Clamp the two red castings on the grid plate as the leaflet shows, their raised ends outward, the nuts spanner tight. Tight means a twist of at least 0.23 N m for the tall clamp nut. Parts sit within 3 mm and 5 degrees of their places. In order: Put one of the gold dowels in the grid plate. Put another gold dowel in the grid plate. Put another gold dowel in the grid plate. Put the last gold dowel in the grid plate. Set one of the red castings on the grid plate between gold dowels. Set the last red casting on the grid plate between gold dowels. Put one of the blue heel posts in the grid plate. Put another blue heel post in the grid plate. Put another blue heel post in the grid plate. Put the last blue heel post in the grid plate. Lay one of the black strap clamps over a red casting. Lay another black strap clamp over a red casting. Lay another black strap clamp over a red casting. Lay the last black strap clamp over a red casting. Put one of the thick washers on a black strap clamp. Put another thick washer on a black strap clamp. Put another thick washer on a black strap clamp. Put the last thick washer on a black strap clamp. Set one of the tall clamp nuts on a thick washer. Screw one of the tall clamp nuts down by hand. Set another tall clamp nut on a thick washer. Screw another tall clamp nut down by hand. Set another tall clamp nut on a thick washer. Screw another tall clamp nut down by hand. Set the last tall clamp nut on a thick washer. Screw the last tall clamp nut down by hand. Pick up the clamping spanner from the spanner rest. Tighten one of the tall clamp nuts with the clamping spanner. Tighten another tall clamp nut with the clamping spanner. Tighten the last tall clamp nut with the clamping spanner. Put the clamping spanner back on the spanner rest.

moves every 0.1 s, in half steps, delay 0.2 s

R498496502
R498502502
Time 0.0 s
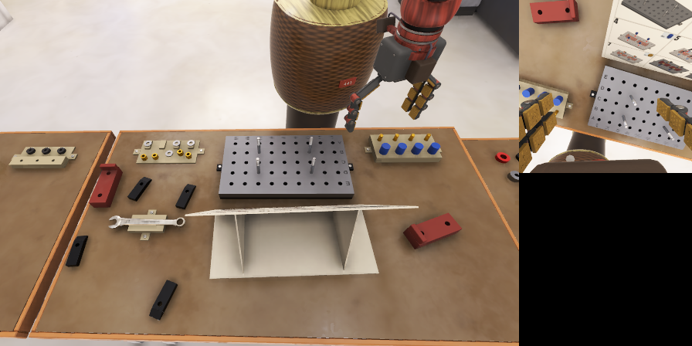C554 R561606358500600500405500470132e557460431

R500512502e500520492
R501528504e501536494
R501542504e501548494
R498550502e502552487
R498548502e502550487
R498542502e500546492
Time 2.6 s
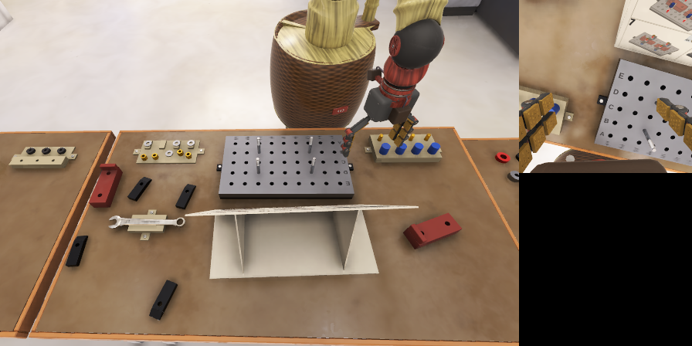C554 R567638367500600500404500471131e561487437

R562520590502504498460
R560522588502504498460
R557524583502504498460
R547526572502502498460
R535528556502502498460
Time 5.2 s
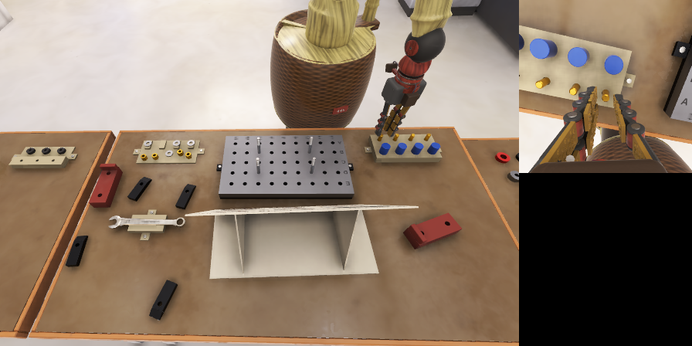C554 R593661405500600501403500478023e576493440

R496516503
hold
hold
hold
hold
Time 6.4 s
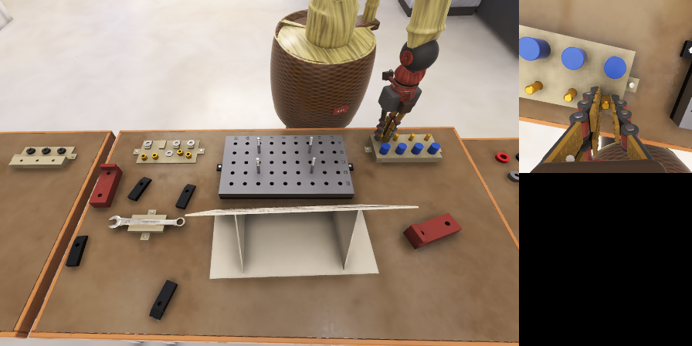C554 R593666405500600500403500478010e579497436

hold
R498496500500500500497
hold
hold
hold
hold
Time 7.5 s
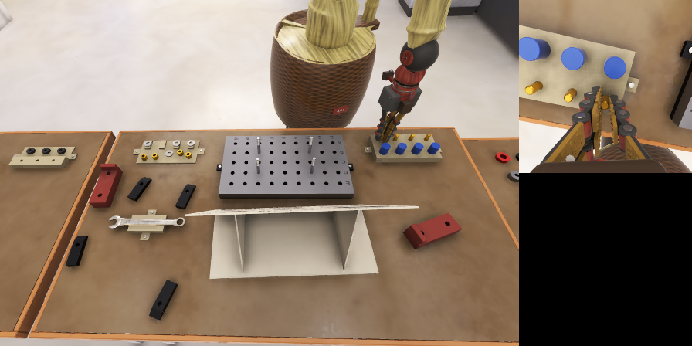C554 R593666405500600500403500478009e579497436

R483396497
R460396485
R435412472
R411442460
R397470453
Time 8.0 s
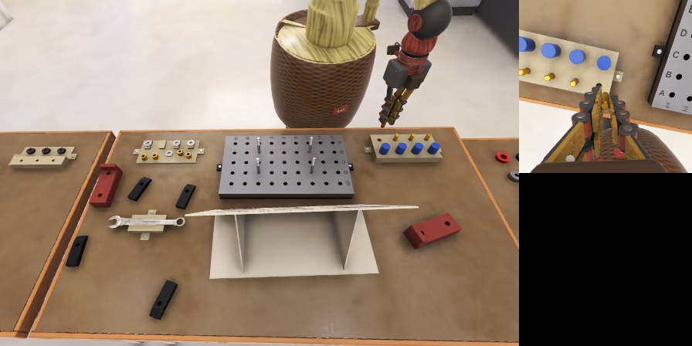C554 R590645404500600499403500477009e569484452

R388488451
R388496451
R389500454
R394504458
R409514463
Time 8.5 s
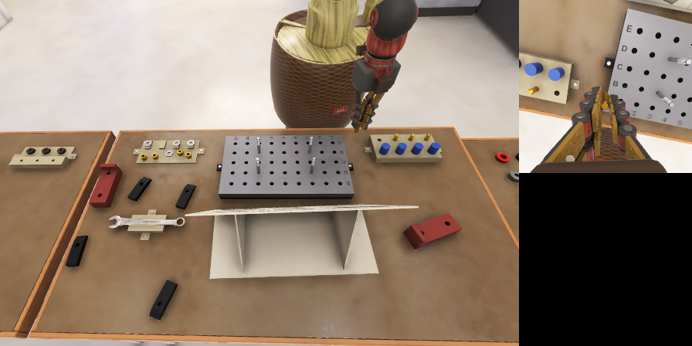C554 R563638390502600500403502477009e558482452

R429524471
R456530482
R478530492
R494520501
hold
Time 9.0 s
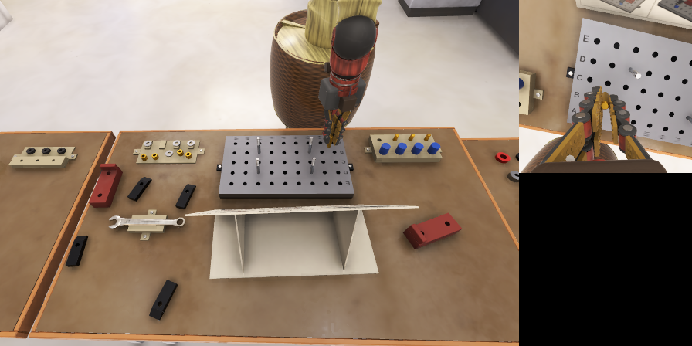C554 R545643382501600500403501477009e550486442

hold
hold
hold
hold
hold
hold
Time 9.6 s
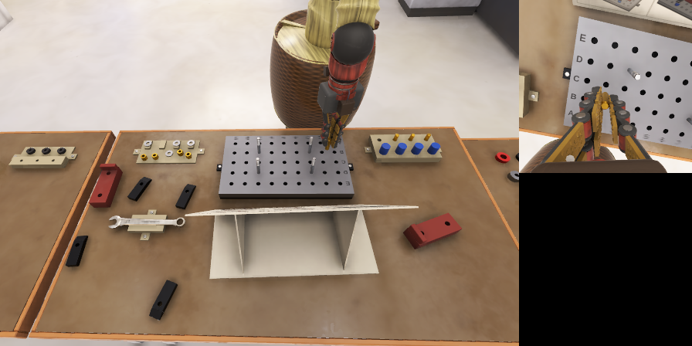C554 R544645382500600500403500477008e550487440

hold
R500516502
R498534500
R498548500
R498546500
R499540504
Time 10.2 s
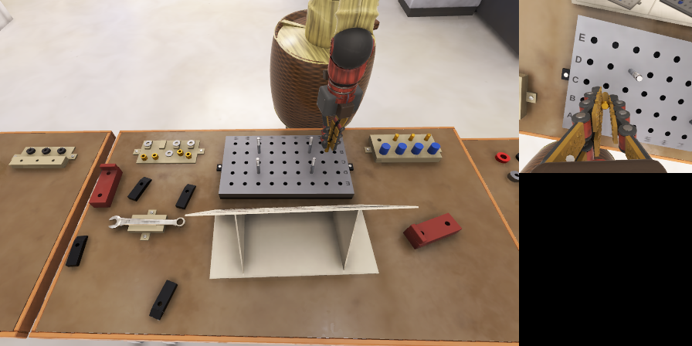C554 R544647383500600500403500478009e550489437

R499530504
R501516504
hold
hold
hold
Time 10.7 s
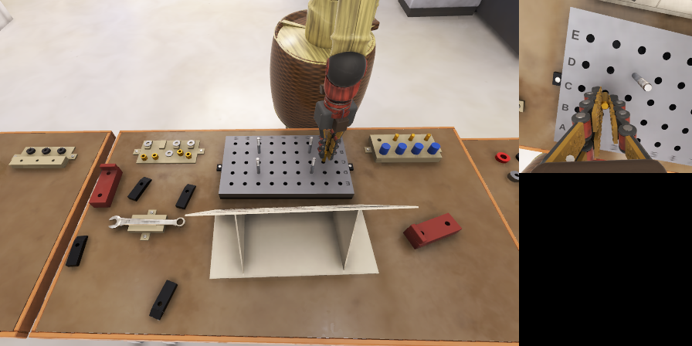C554 R544659382500600500403500478008e549495430

hold
R500500502
R500504500
R500508502502498500500
R498508502
R498510502500500500500
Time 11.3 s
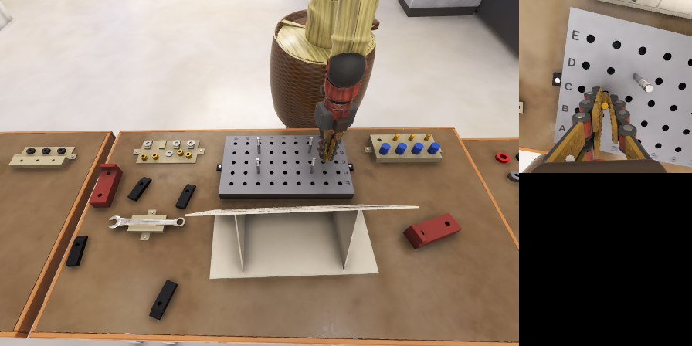C554 R544659382500600500403500478008e549495429

R500508502
R500508502
R500508502
R500510502
R500508502
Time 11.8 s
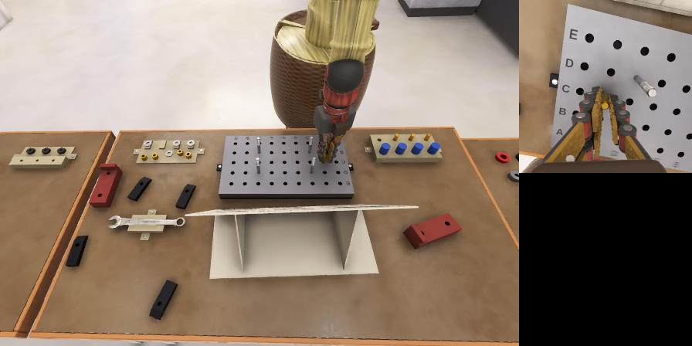C554 R544662382500600500403500477008e548497427

R500508502
R500508502
hold
hold
R500498502
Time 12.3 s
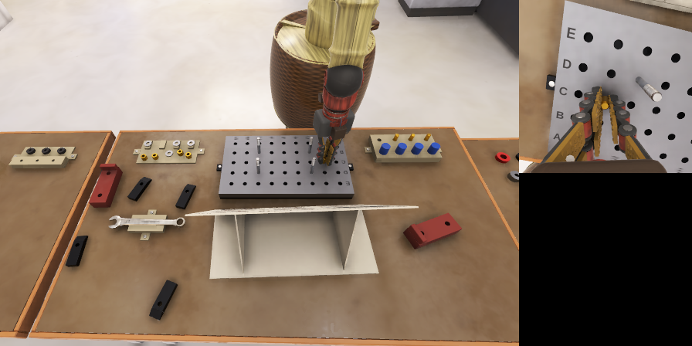C554 R544665382500600500403500477008e548499425

hold
hold
hold
R500498502500500500514
hold
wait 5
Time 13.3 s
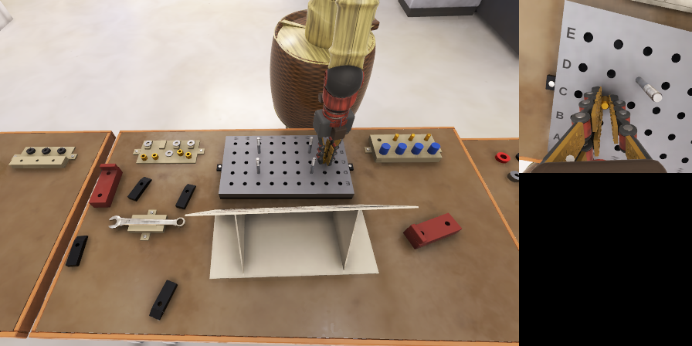C554 R544665382500600501403500477011e548500424

hold
R500494502
R500478502
R500454502
R503424504
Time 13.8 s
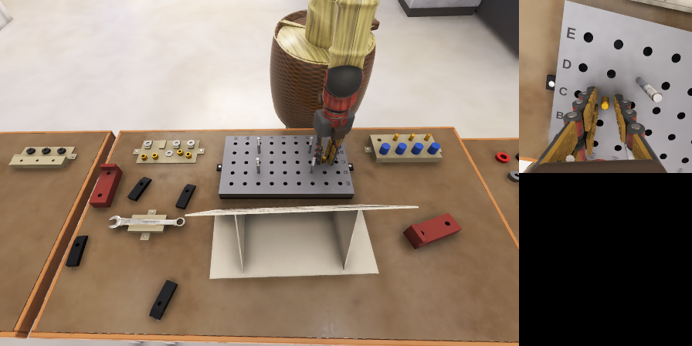C554 R544665382500600501403500477023e548499425

R510404508500502500500
R538410517500506500500
R573436529500510500500
R601466535502512500500
R612486539502512500500
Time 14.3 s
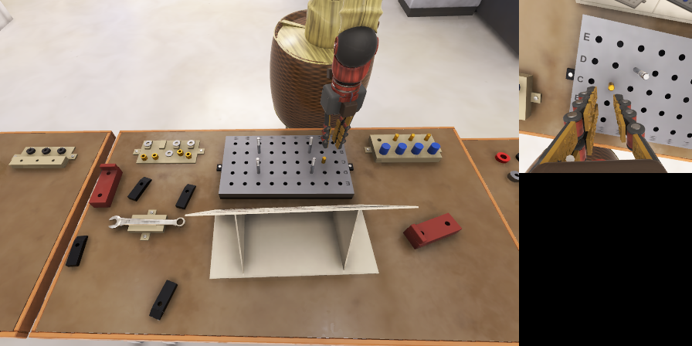C554 R549646384500600500402500480023e551488439

R612496541502512498500
R610498542502512498500
R608498542502512498500
R608498542499512496500
R608504542499512496500
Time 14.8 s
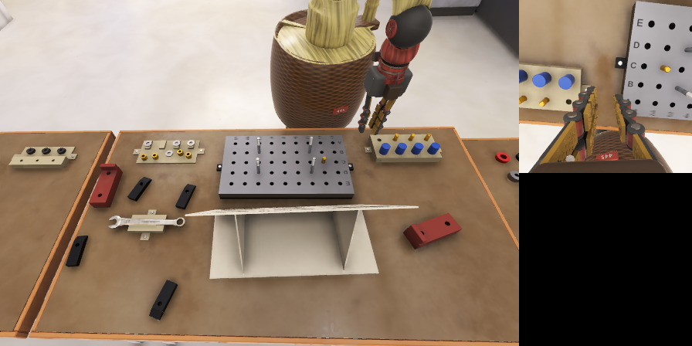C554 R576643394499600500400499491023e563484448

R604510541501512496500
R588522534504512497500
R566532526501510496500
R540536515501506496500
R518534509
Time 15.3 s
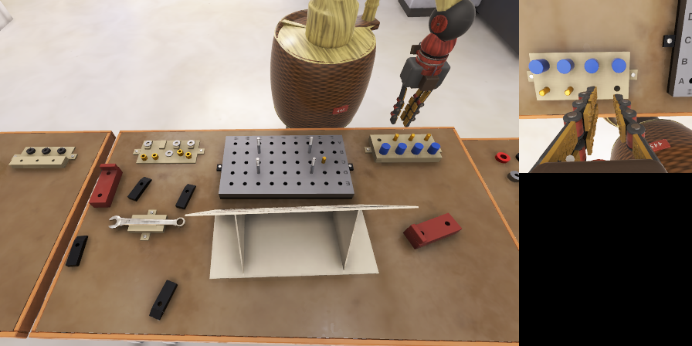C554 R602646403499600500400499501023e574485450

R503522506
hold
R498498502
hold
hold
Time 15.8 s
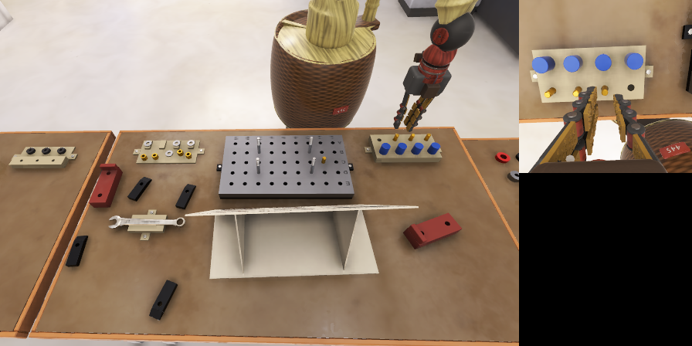C554 R606652405500600501400500503023e580489446

R498508500
R500520502
R500534502
R501542504
R497542505
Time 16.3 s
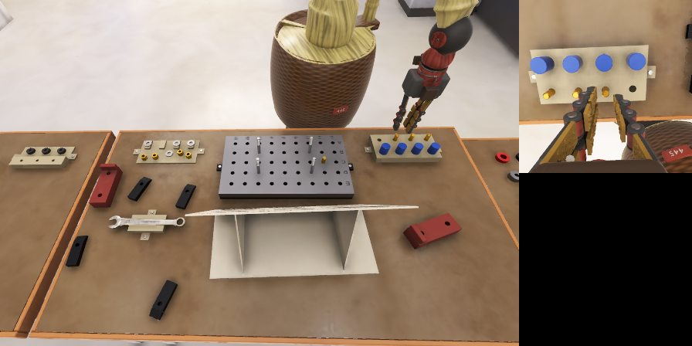C554 R606655405500600500400500503023e581491444

R498534502
R498524500
R496516503
R498508500
hold
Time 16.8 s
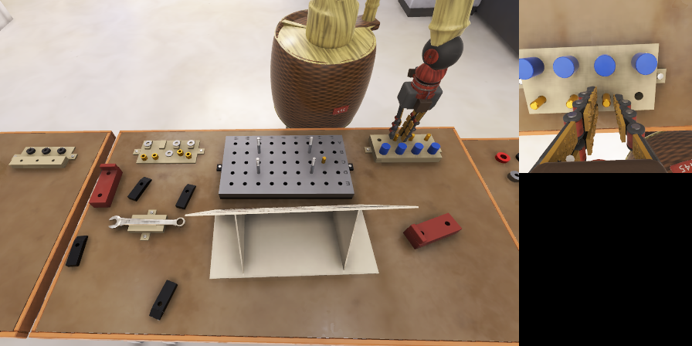C554 R606665405500600501400500503023e585497437

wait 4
R496496503
R494496503
hold
hold
hold
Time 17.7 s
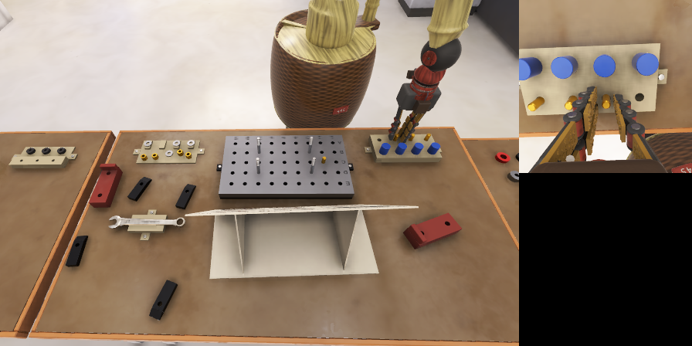C554 R606666405500600500400500503023e585498437

R498496500500500500485
hold
hold
hold
hold
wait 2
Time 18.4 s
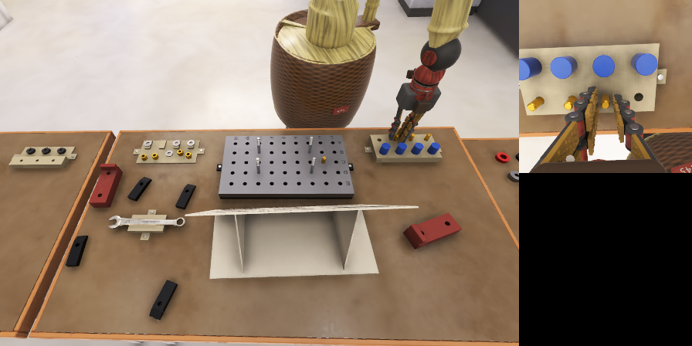C554 R606666405500600501400500503017e585498437

hold
hold
R498498500500500500497
hold
hold
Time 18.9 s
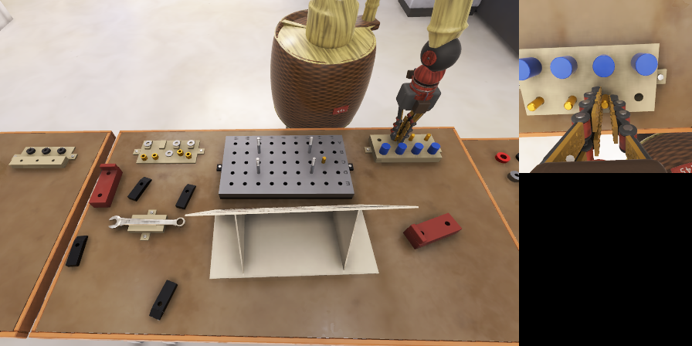C554 R606666405500600501400500503009e585498437

hold
hold
hold
hold
R498474502
R496446503
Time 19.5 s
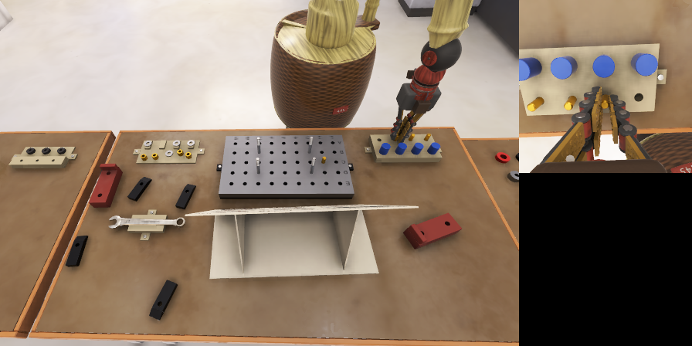C554 R606666405500600501400500503009e585498437

R492414500
R484398499
R464396493
R438410488
R413438480
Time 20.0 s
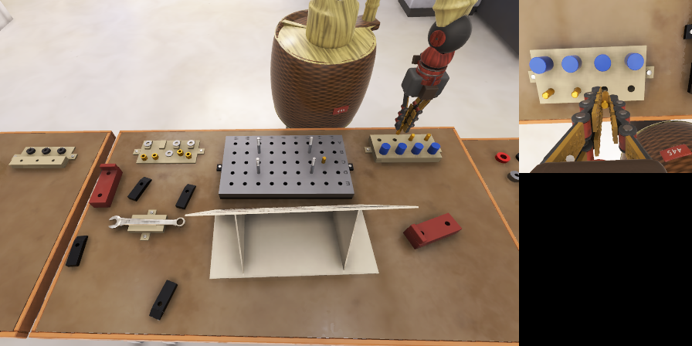C554 R605651405501600500400501503009e578488447

R397464473
R388486471
R386494471
R385498474
R383496474
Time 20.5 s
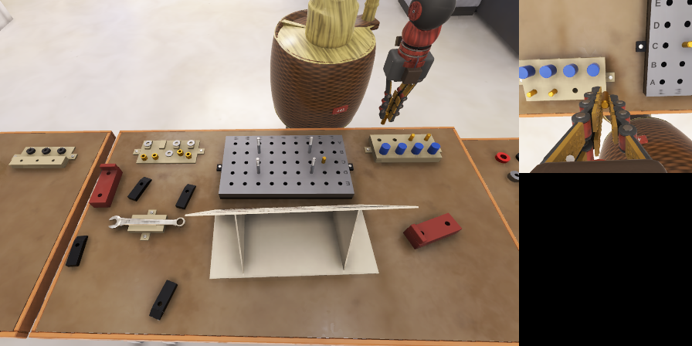C554 R587637400502600500400502503009e564481455

R383498476
R385498474
R385498474
R384498472
R387504473
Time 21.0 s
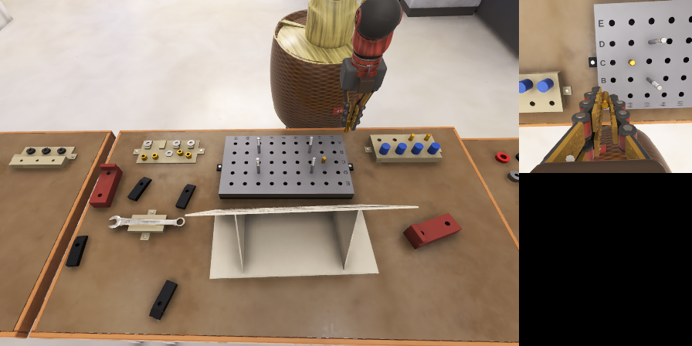C554 R555637391502600501400502503009e554482452

R391514474
R408538479
R434562484
R466574494
R488570500
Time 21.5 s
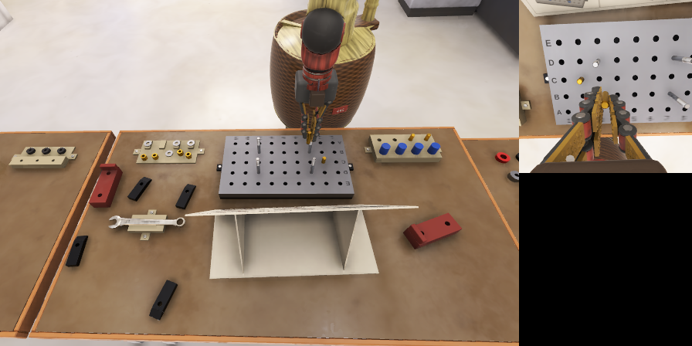C554 R528641384502600500400502503009e543486443

R499554504
R501538504
R500518502
hold
hold
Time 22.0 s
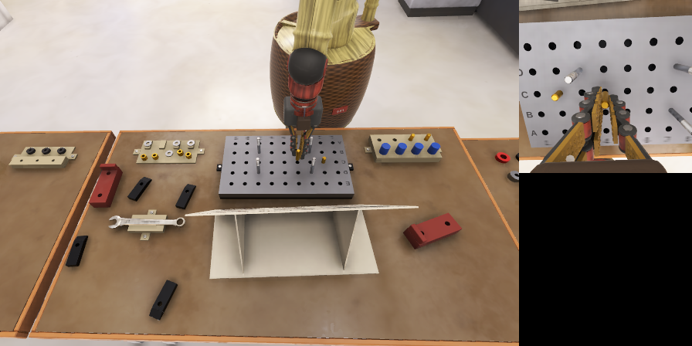C554 R523657383501600501400501503009e538495431

hold
hold
R503498504
R505498503
hold
hold
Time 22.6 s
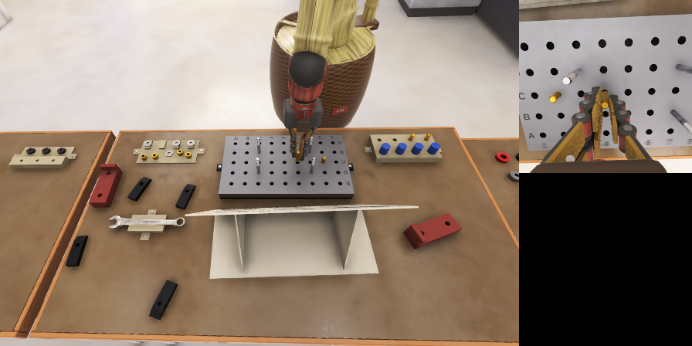C554 R524658383501600501400501503009e538496430

hold
R501498504
R501502504
R500508502
R500510502
R502508502
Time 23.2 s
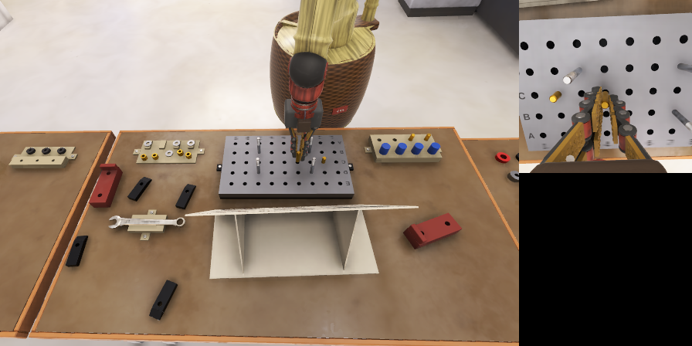C554 R524659383501600501400501503009e538496430

R502508502
R500508502
R500508502
R500508502
R502508502
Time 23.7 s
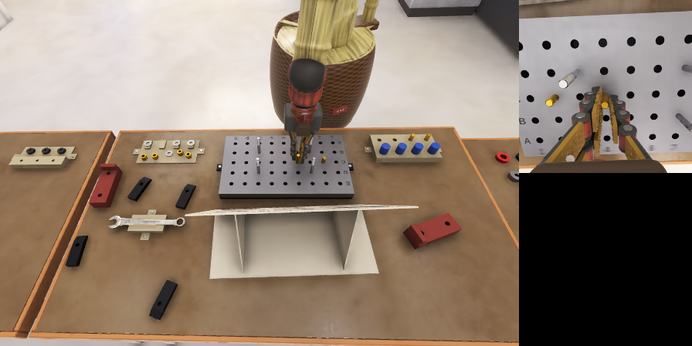C554 R524662383501600501400501503009e537498428

R502508502
R502508502
R500508502
hold
hold
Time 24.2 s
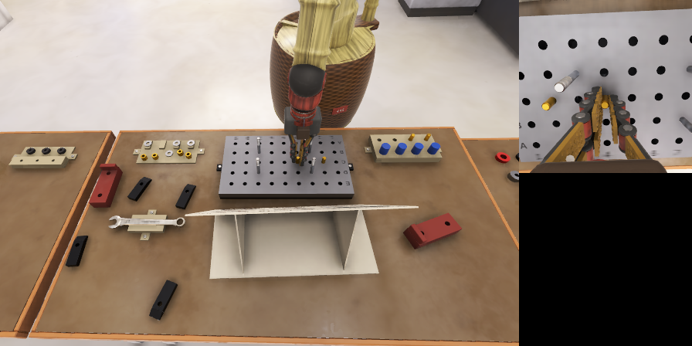C554 R524665383501600501400501503009e536500426

R500496502
hold
hold
hold
hold
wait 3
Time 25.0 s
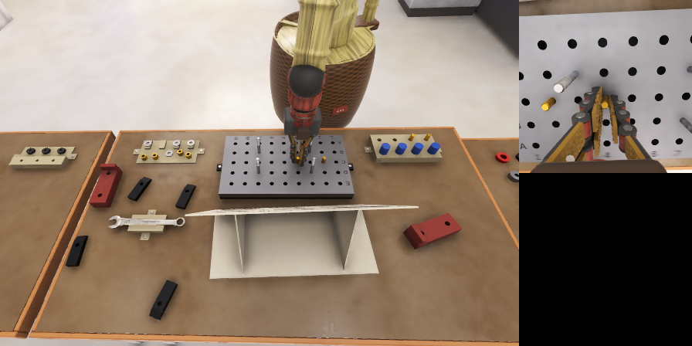C554 R524665383501600501400501503009e536500426

R500496502500500500514
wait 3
R503498504
hold
R503496504
R501478504
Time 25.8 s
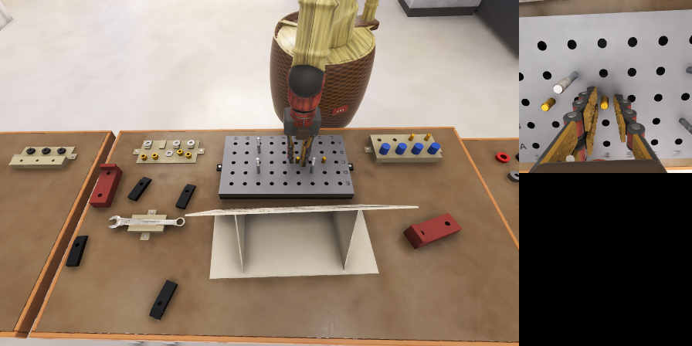C554 R524665383501600501400501503023e536500426

R501456504
R505424503
R511404504
R541410510
R577436519500500500500
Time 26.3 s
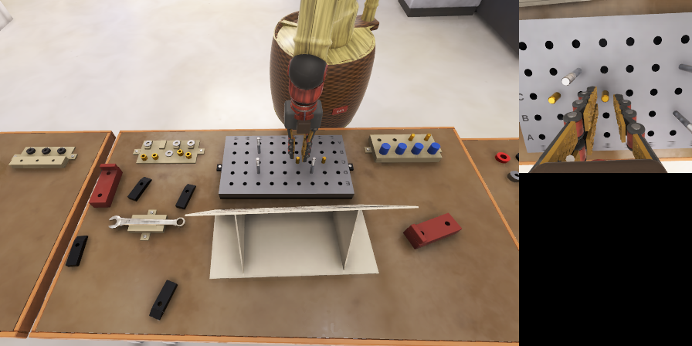C554 R524657383501600501400501503023e538495431

R605466524
R613484527
R616496528
R616498528
R614498529
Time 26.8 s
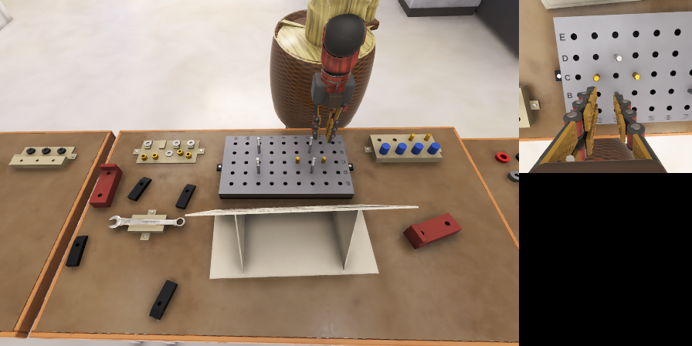C554 R543643387500600500400500503023e550485445

R614498529
R616498528
R615498526
R615498526
R613500527
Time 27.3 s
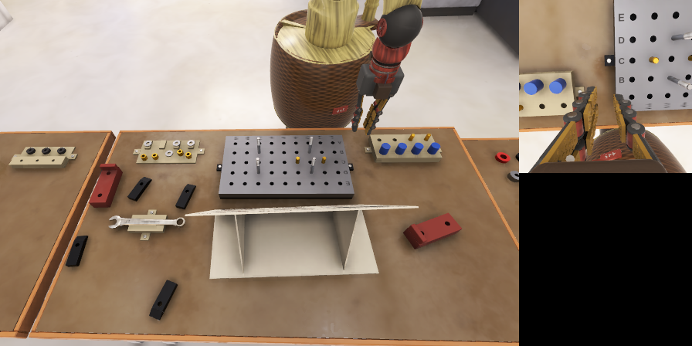C554 R572643394499600500400499503023e562484449

R613500527
R613502527
R609512525
R601528525
R577546519
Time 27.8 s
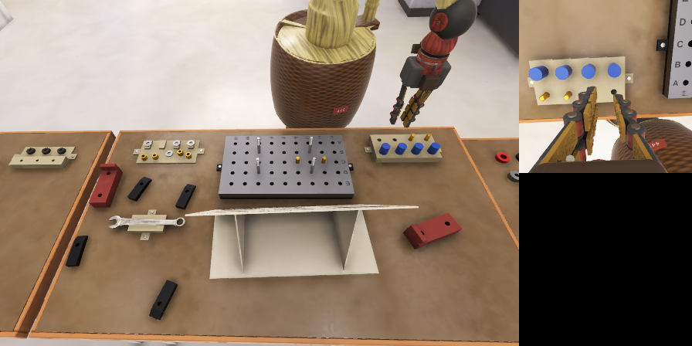C554 R601643401499600500400499503023e574485450

R549556513
R524552506
R509540502
R499522504
R498508502
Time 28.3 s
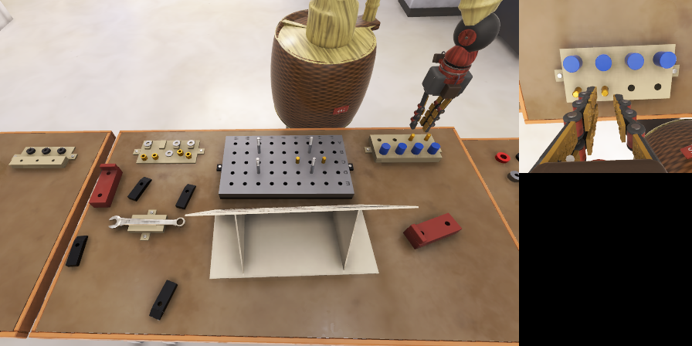C554 R618653405499600500400499503023e587492444

hold
hold
hold
hold
R496496501
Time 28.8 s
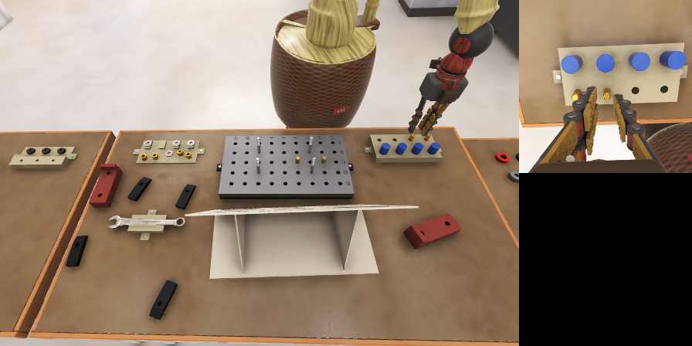C554 R619658405500600501400500503023e589494442

R494496501
hold
R496498501
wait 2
R496508503
R496522503
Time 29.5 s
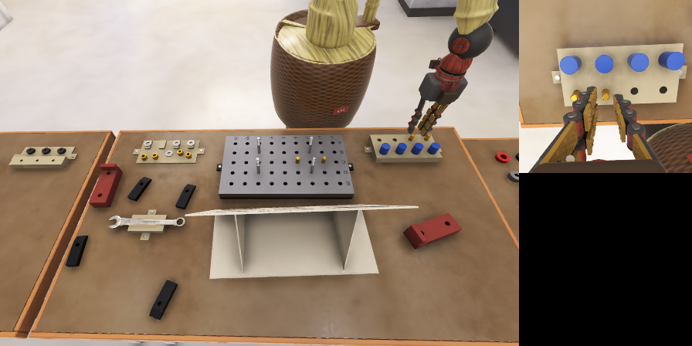C554 R618658405500600501400500503023e589494442

R496530503
R498528500
R498522500
R498514502
R496506503
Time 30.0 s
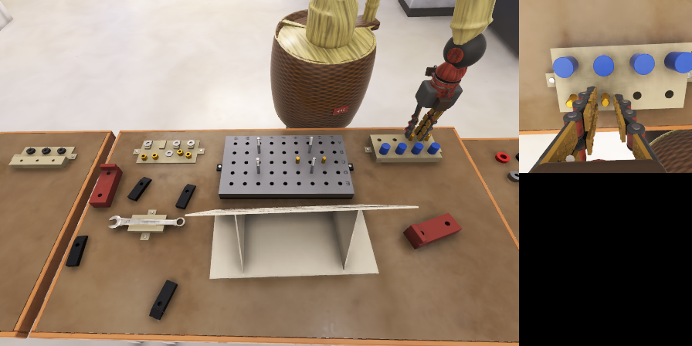C554 R618664405500600501400500503023e591498439

hold
hold
hold
R498496500500500498485
hold
hold
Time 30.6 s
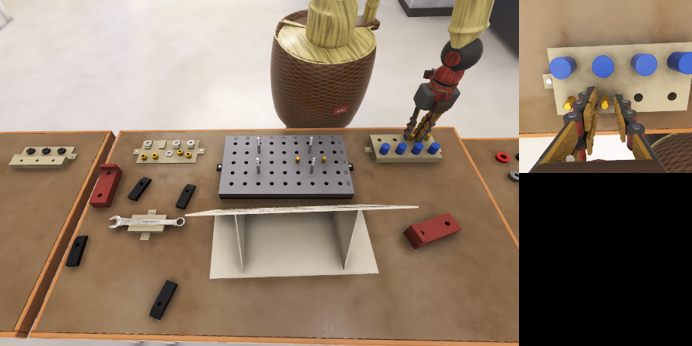C554 R618666405500600501400500503023e592500437

R498498502
hold
hold
hold
R498498500500500500497
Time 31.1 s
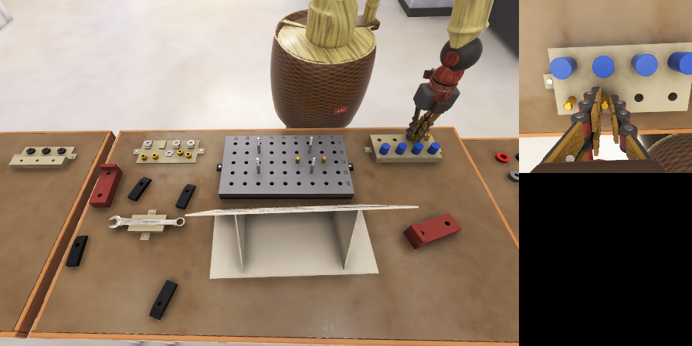C554 R618666405501600500400501503010e592500437

hold
hold
hold
hold
hold
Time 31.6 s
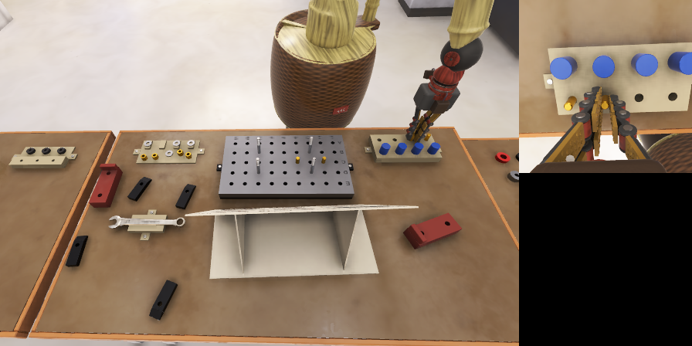C554 R618666405501600501400501503009e592500437

R498474502
R496446503
R494416501
R486400501
R465398497
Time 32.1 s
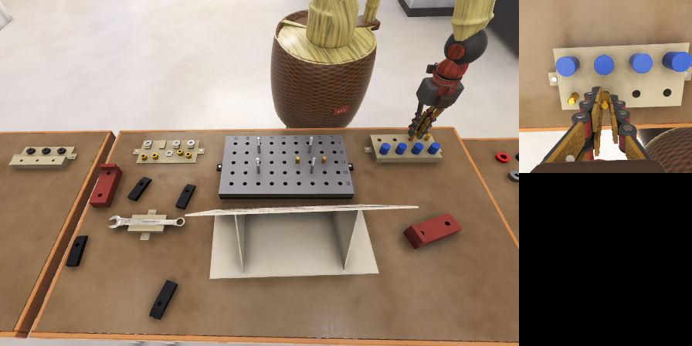C554 R618660405501600500400501503009e590497440

R441408491
R416434486
R399460483
R388482481
R386492482
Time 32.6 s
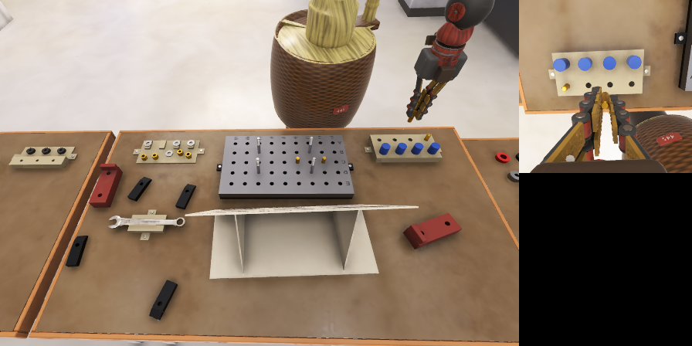C554 R608639403502600500400502503009e575483454

R387496484
R385498484
R384498482499500504500
R384498482
R384498482
